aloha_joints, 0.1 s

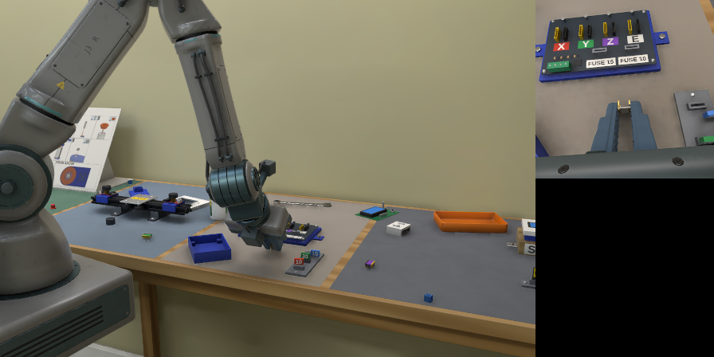R joints 36 31 -12 137 111 44 20, 446 -220 21, 69 12 -71, 16 -99 0, 12. Torso joints 407. Base. Camera -357 -737 382, 81 53 -23, 55 -84 -1
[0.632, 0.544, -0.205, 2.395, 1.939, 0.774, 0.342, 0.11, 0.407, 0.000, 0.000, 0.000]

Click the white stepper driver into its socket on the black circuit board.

[0.627, 0.493, -0.204, 2.351, 1.815, 0.701, 0.493, 0.00, 0.408, 0.000, 0.000, 0.000]
